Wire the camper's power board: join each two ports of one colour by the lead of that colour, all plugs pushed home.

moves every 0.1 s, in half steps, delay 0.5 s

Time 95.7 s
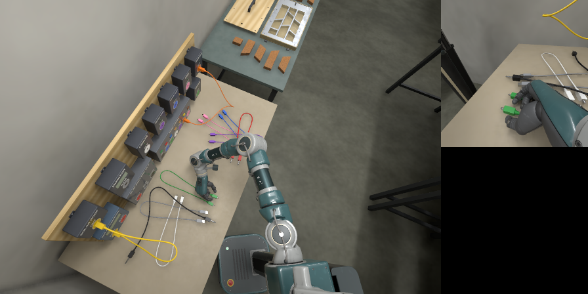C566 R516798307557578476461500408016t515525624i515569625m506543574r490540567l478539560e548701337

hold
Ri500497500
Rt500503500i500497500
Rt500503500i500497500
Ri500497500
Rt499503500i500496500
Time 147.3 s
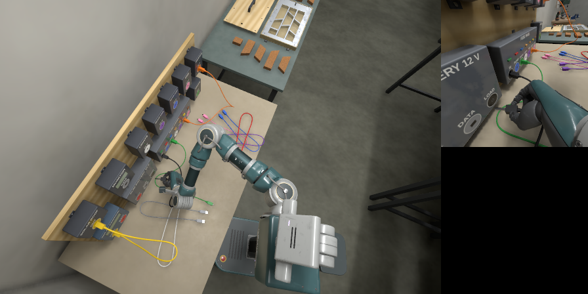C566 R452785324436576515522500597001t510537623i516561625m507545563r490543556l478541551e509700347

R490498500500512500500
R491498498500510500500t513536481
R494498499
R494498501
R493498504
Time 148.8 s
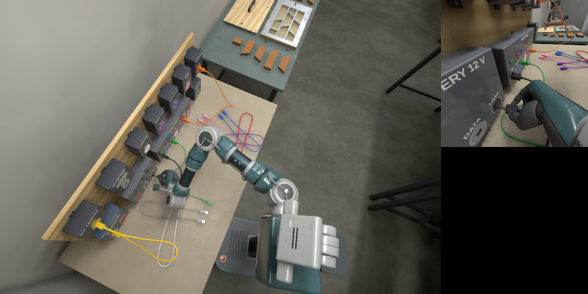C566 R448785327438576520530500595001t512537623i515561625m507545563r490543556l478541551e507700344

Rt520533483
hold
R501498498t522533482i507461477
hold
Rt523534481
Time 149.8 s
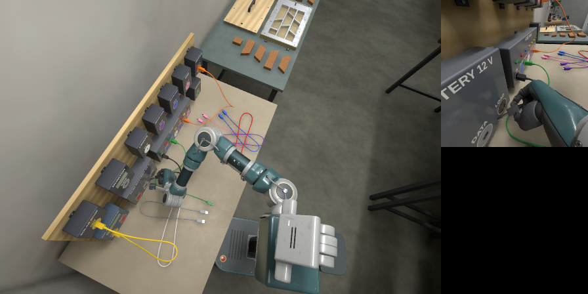C566 R444785328438576520530500595000t502541620i517560625m507545563r490543556l478541551e506700344

R524498488t525535480
R530500487
R530500487
R524500488t512537478i509460477
R518500490t501536479
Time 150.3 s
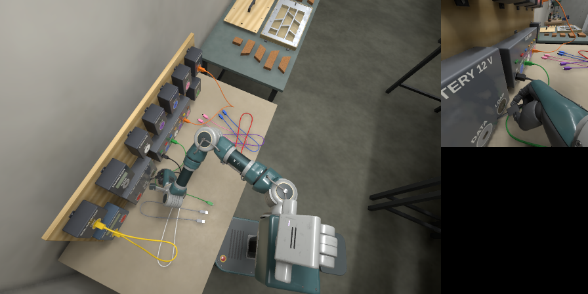C566 R444785328438576520530500595000t502541621i517560625m507545563r490543556l478541551e506700344

R511498493t492530484i510460477
Rt487526485i509460476
R501498498t483519490i508466478
Rt489506498i502489494
hold
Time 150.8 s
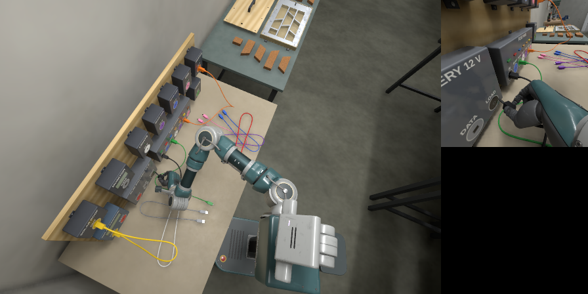C566 R451785325438576520530500595000t531543621i515562626m507545563r490543556l478541551e507701345

Rt484476514i496520511m499499512r500497510l501498508
Rt483477514i497515509
Ri498511507
Ri499503503m500500502
Rt487492504i500499500
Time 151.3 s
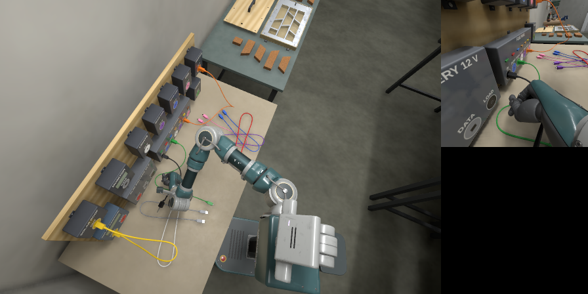C566 R452785324438576520530500595000t531565610i520536614m507545563r490543556l478541551e507701345

Rt489493503m500500497r500501498l500500498
Rt489493503i500499500m500500497r500500497
Rt489492502i499501500m500500498r500500498l500500499
Rm500500501r501500500
R501498498t493494501i499499499m500500501r500500501
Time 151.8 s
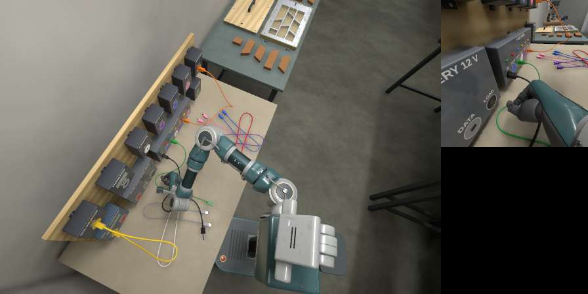C566 R452785324438576520530500595000t528553620i517550625m506544574r490540566l479539559e507701345

R503490495500494500500t493489503i498503501
R504476493500486500500t492481504i496512503m500500501r500500501l500500501
R507456488500474500500t492475503i495519503m500500502r500500502l500500502
R510436481500462500500t492479502i495517502
R513420476500452500500t495490500i497509500
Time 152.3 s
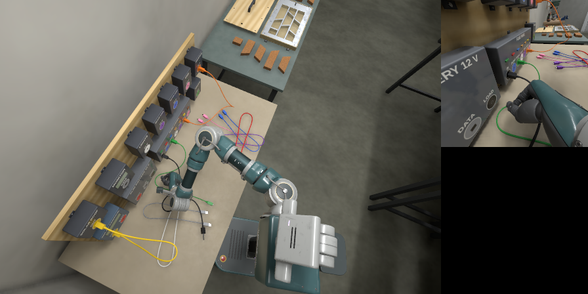C566 R452785324438576520530500595000t528552620i517548625m506544572r490540564l479539558e507701345

R515412474500444500500i498506499e578450560
R516412472500440500500i498507500e600474569
R518416471500438502500t499500501i499507500e617498569
R524432470502436501500t499501501i499506499e621512560
R529452467502436501500t499501501e618524549
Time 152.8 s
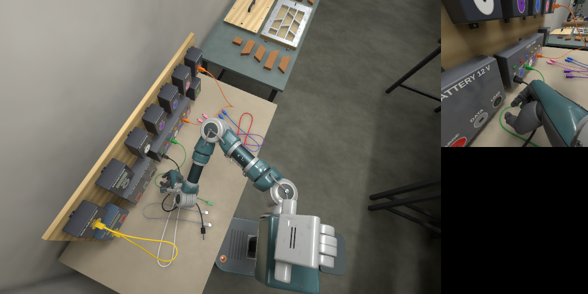C566 R453774321435576505507500600010t520528623i515563628m506544574r490540566l478539559e512694350

R537474463500434500500i500500498e613530535
R542490461500434500500e604528525
R546506461502434500500t499500500e590526518
R548518458502434500500i499500500e574522510
R550524458500434498500
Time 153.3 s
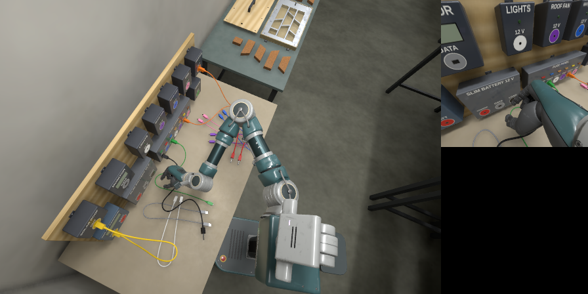C566 R458753312443576469452500588013t517527623i514567628m506544574r490540566l478539560e538688367

R553530455500436498500
R558544450500442500500
R561562445500450500500
R565578442502462500500t500501501
R563586442502472500500
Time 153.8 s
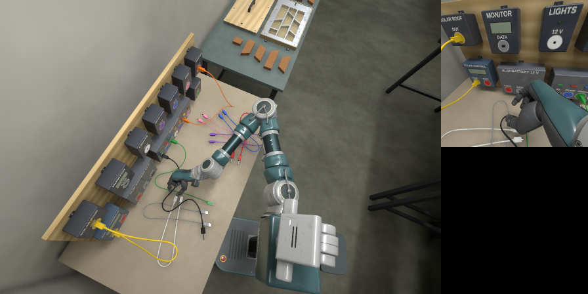C566 R471753301472577443410500544013t516527624i515566627m506544575r490540566l478539560e563694373

R553572453500482500500e489544496
R537554467500490500500
R529544475
R525542476502496500500
R526542478502496500500
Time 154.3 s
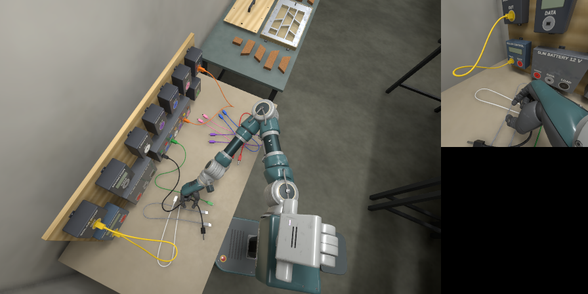C566 R488768287500577437400500499013t515527624i515566627m506544575r490540566l478539560e564697373

R528540479502496500500
R528538479500496500500
R521530483500496500500
R514518489
R504508493
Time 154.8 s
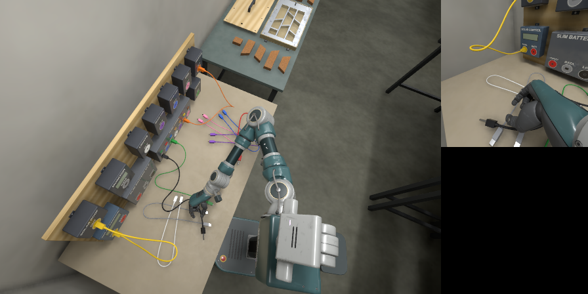C566 R497781279505577437400500491012t515528625i515566627m506544575r490540566l478539560e562708372

hold
hold
hold
hold
hold
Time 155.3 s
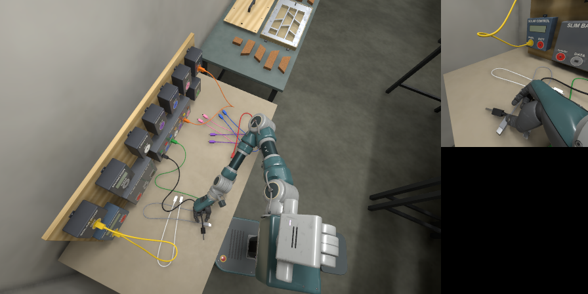C566 R502789275507577437401500488012t515528625i515566627m506544575r490540566l478539560e566718370

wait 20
R506502488
R507508478500498500500
R508518465
R509528457502496500500
R510532463
R506530474
R505524485
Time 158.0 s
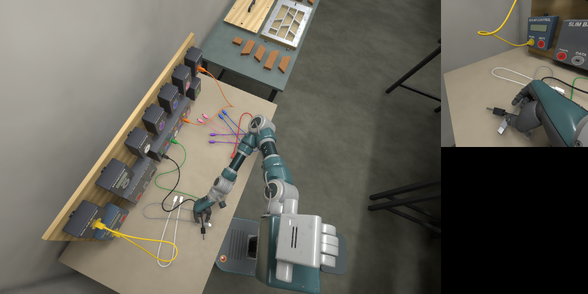C566 R503790274507578437401500488012t515528625i515566627m506544575r490540566l478539560e566720370

R502514491
R501506496
hold
Ri500500499
Rl501499500
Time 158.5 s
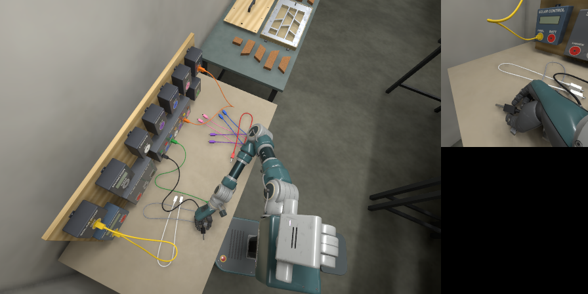C566 R505798265509578438401500486012t515528625i515566627m506544575r490540566l478539560e567732365

hold
hold
hold
Rt499503500i500497500
Rt500506500i501494500
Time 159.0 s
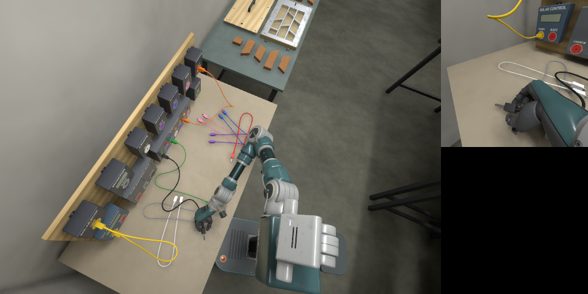C566 R504799265509578438401500486012t515528625i515566626m506544575r490540566l478539560e567735364

R501498498t500506500i501494500e510502500
Rt500506500i501493500e510504500
Rt501514496i502485496m500500499r500500499l500501499
Rt503530487i505469486m500500497r500500497l500500498
Rt505544476i509457474l500500497
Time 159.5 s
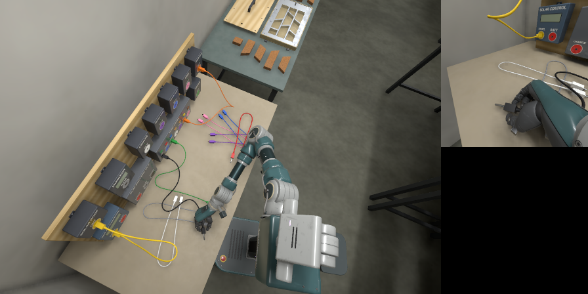C566 R504799265509578438401500486010t515529625i515565626m506544574r490540566l479539560e567735364

Rt506543476i509457474m500500497r500500497l501500497
Rm500500497r500500497
Rm500500497r500500497l501501498
Rm500500497r500500497l500500498
hold
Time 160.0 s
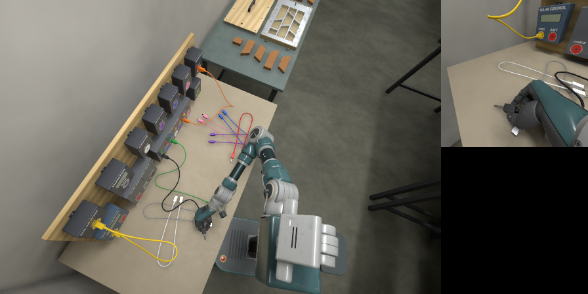C566 R504799265509578438401500486003t516535625i516560626m506544573r490540565l479539558e568736363

Rt505541477m500500497r500500497l500500498
hold
hold
Rm500500497r500501498l500501499
R501498498
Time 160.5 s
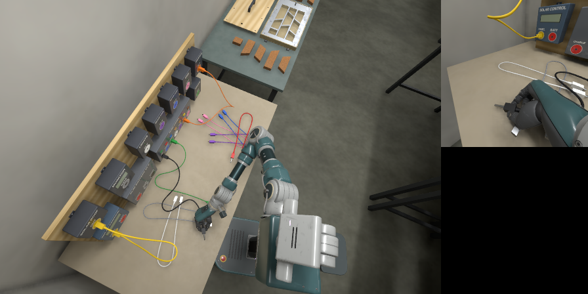C566 R504799265509578438401500486001t516536624i515562626m506544568r490540560l479539554e568736363

R501488498
R500474500m500501499r499501499l500501499e511492504
R493454512504508501500e518484508
R482436531511520502500
R468430548516532500500r500502499
R457436563522540499500
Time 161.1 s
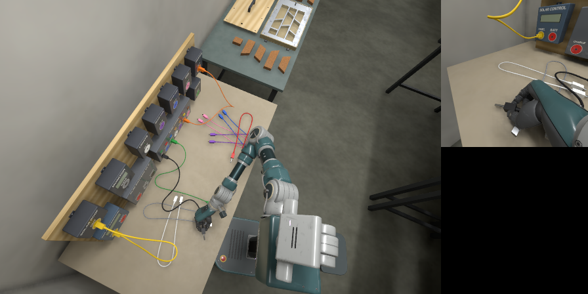C566 R504799265509578438401500486001t516537624i515562626m506544564r491541557l479540552e568736363

R451442573526546498500
R450448575526550496500
R457458573521556495500
R469466569517560494500
R482478547509548496500e463492500
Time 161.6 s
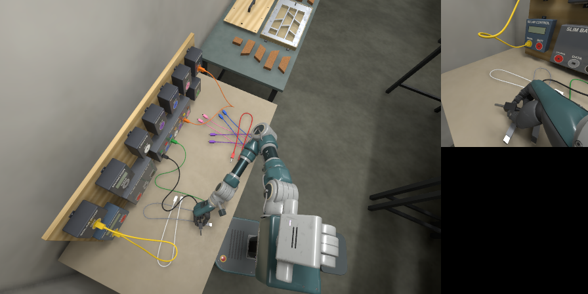C566 R500786272501582443400500500001t516538624i515563626m506545563r490542556l478541551e572731366

R493492524505530497500e457458516
R499498513502518500500e457438518
R502500510500516500500e457432516
R503498514502516500500e464440512
R501498514501516498500e479466505
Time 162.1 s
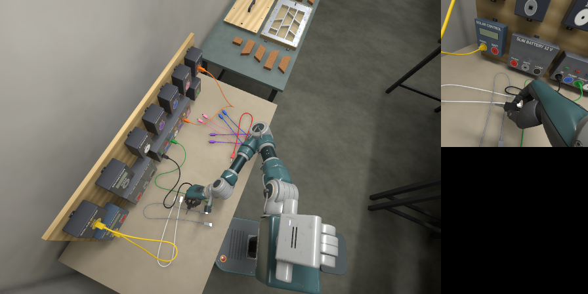C566 R488773293482592465411500546001t516538624i515563627m506545563r490543556l478541551e567731365

R503498512501516498500
R504500509502516500500
R502498510502516500500
R507500521500534500500
R516502535499556502500
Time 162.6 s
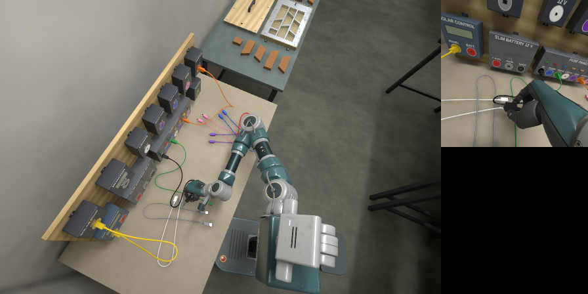C566 R486772299477593472423500564001t516538624i515563627m506545563r490543556l478541551e555717369

R522504540499568504500
R520506543499570504500
R517506537499564502500e473514488
R514504532500554502500e470498493
R513504528500548502500e462474496
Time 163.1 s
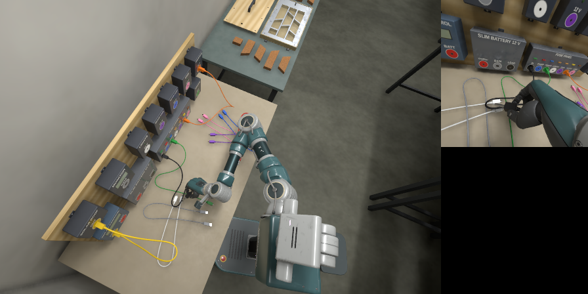C566 R486772303473593476434500575001t516538624i515563627m506545563r490543556l478541551e552718368

R515504527500550502500e447442500
R514502534501554504500e446430498
R519502539501556504500e466438502
R535502552501560506500e493452506
R548498565504562507500e520462516
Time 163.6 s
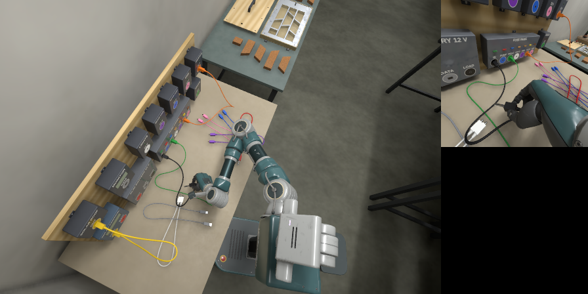C566 R491773314461592495488501599001t516538624i515563627m506545563r490543556l478541551e546723365

R562494574506556509500e551470527
R569494578509548510500e573478530
R571492576511540512500e582482528
R551496560513528511500e564492518
R499504523512510509500e502498501
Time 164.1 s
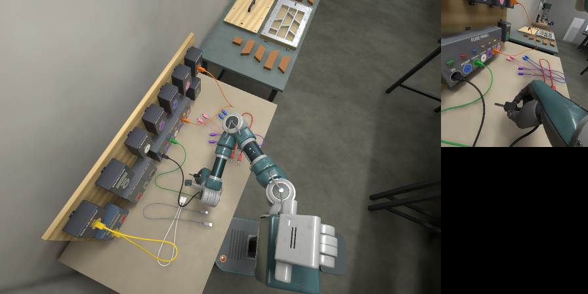C566 R496775327461590518542500591001t516538624i515563627m506545563r490543556l478541551e535709365

R447512486510492508500i510454472
R411518455508480506500e409510470
R402520439505476503500e394504459
R399516435502474501500t503538478e401500453
R401516437500472502500
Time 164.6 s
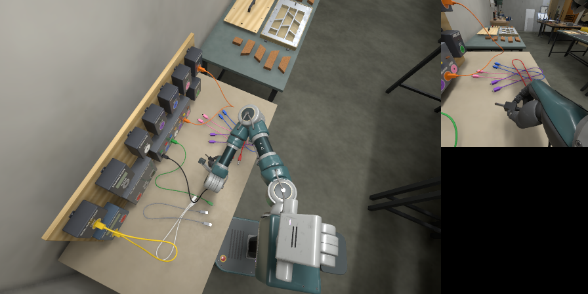C566 R513773348463584541575500566001t517539624i515564627m506545563r490543556l478541551e552703371

R402516439500472502500
R402518441500474502500
R400518449501476504500
R407520462501480504500
R422518483500486502500
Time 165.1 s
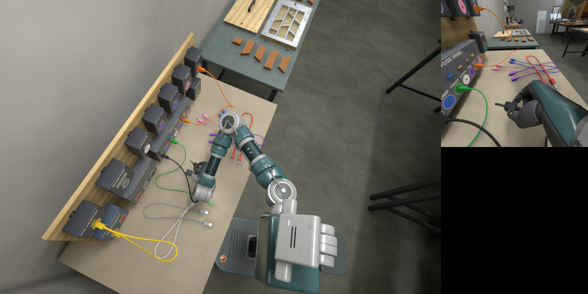C566 R490778338453579539563500577000t517539624i515564626m506545563r490543556l478541551e529705362

R442514497500492502500
R462508505
R481504506500498500500
R494502501
hold
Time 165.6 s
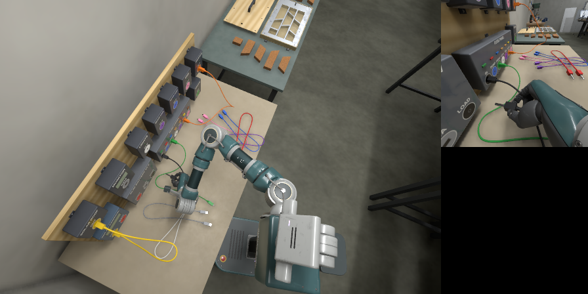C566 R463783324444578528544500590001t517539624i515564626m506545563r490543556l478541551e512708348

hold
hold
R495500497504504507500
R487502495508506515500
R487502495505504513500
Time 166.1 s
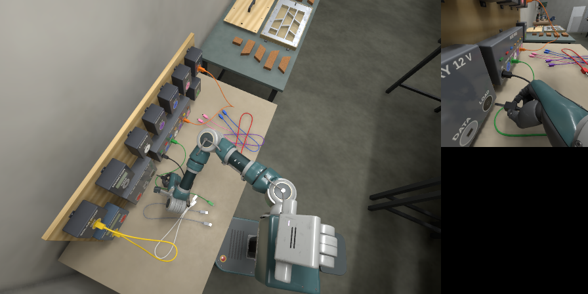C566 R453786324443578525541500591000t517539624i515564626m506545563r490543556l478541551e509708345

R489500498504502507500
R492498500
R492498502
R490498502
R488498503
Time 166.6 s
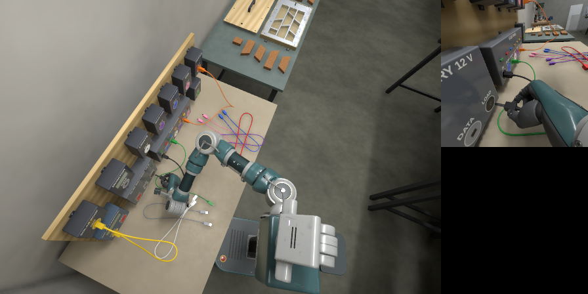C566 R451786324439574529543500590000t517539624i515564626m506545563r490543556l478541551e507710344

R488498503
R489498505
R489498505
R490498502
R490498502
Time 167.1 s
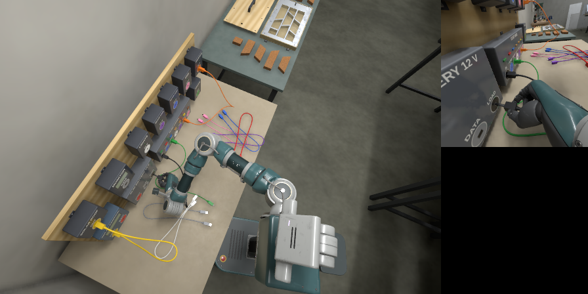C566 R448786325437572530543500590000t517539624i515564626m506545563r490543556l478541551e506710342

R488498503
hold
hold
hold
R500498498504500509500t506541474i511450469
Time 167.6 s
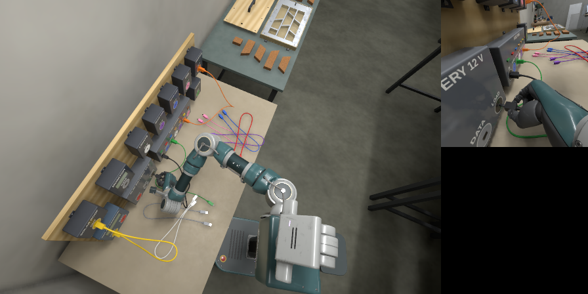C566 R445786326438572530543500590000t516540623i515564626m506545563r490543556l478541551e506710342

R500502498509500522500t506542473i512449468
R500504498515500531500i512448467
R500504498518502535500
R496502501515502529500
R490500502
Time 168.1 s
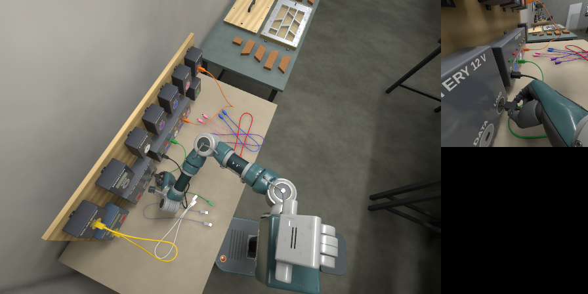C566 R444786327438572530544500590000t516540623i515565626m506545563r490543556l478541551e506710341

R487498505
R483498508
R479498509
R474498510
R470496511500498502500
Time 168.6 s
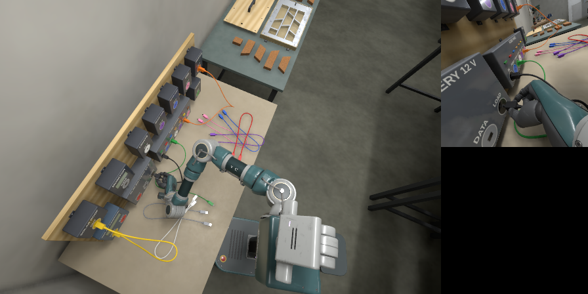C566 R444787326423552538544500590000t516543622i514567627m506545563r490543556l478541551e505716338

R468496512
R466498512501500504500
R473498506
R477496505
R477498507
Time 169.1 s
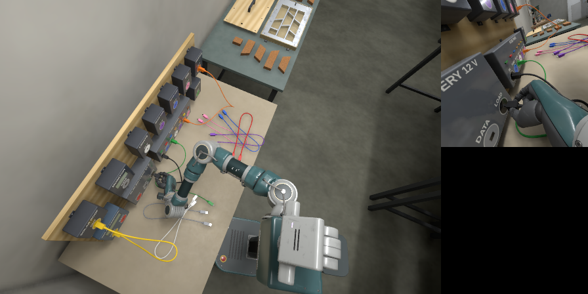C566 R442787326423551538545500589000t514544622i514569627m506545563r490543556l478541551e504716337

hold
hold
R494498499t507531480i511448473r500500501e495490497
R506498490500498502500t504512493i507464487m500500503r500499502l500499501e490482494
R506498490t501489502i502488497m500497507r500499505l501498506e493486496
